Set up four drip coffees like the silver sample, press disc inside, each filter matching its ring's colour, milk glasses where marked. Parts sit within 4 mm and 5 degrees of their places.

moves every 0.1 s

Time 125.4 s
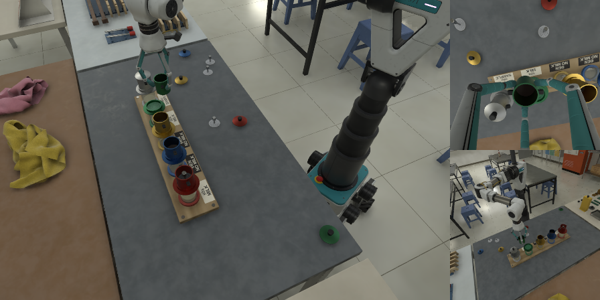C551 R440669466500600500466500406046t500472699i526515699m474515699e507586527

R477504468500482501500
R484509477500487501500i486494497m513494497
R491510486500492501500
R497507494
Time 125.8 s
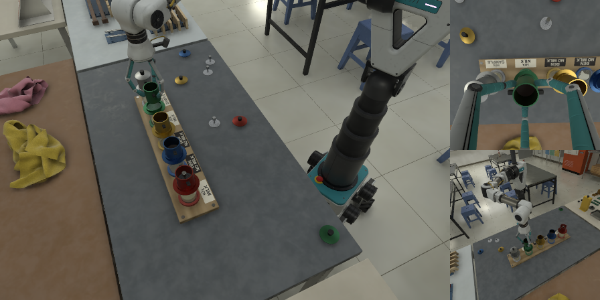C551 R432671456500600500486500401047t500472699i526515699m474515699e503586514

R500504498
hold
hold
hold
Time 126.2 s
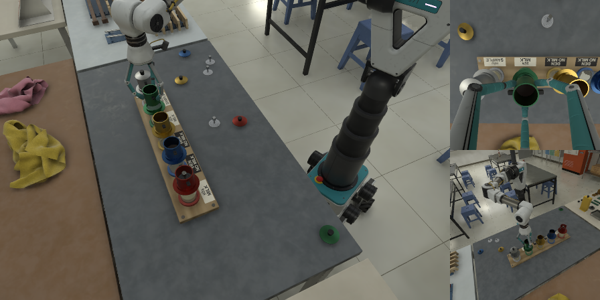C551 R432673455500600500488500401047t500472699i526515699m474515699e503586514

R501504501500501500500
R501510500500502500500
R501515500
R501515500
